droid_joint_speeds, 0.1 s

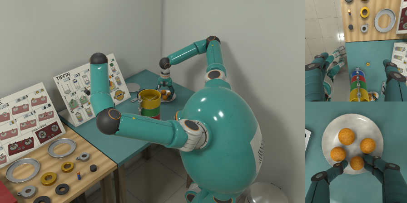R joints 97 99 -89 121 95 -71 -151, 393 -364 887, -1 0 -100, -97 -25 1, 39, tips 0 -29 146, 12 27 147, -12 27 147. L joints 127 71 -74 96 -64 105 32, 463 203 1149, 1 0 -100, 90 -43 1, 126, tips 0 75 146, 12 -74 147, -12 -74 147. Torso joints 438. Base. Camera -191 1120 1945, 34 -75 -57, -91 -41 0

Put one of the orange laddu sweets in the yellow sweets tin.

[0.00, 0.00, 0.00, 0.00, 0.00, 0.00, 0.00, 0.74, 0.000, 0.050, -0.001, 0.000, -0.043, -0.001, 0.000, -0.043, -0.001, 0.00, 0.00, 0.00, 0.00, 0.00, 0.00, 0.00, 0.00, 0.000, 0.000, 0.000, 0.000, 0.000, 0.000, 0.000, 0.000, 0.000, 0.000, 0.000, 0.000, 0.00]
